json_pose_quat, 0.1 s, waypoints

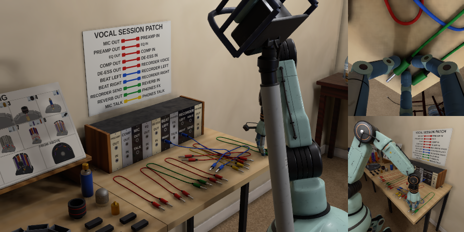R 278 -306 14, -1 0 -100, 25 -97 0, 21, tips 0 -19 146, 16 10 146, -16 10 146. Base. Camera -597 1187 782, 65 -68 -33, -72 -69 0
{"arm": {"position": [0.278, -0.306, 0.014], "rotation": [0.000, 0.992, 0.125, -0.005], "gripper": 0.021, "thumb": [0.000, -0.019, 0.146], "index": [0.016, 0.010, 0.146], "middle": [-0.016, 0.010, 0.146]}, "base": [0.000, 0.000, 0.000]}

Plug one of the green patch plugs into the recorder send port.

{"arm": {"position": [0.278, -0.305, 0.013], "rotation": [-0.002, 0.993, 0.121, -0.002], "gripper": 0.014, "thumb": [0.000, -0.015, 0.146], "index": [0.013, 0.008, 0.146], "middle": [-0.013, 0.008, 0.146]}}
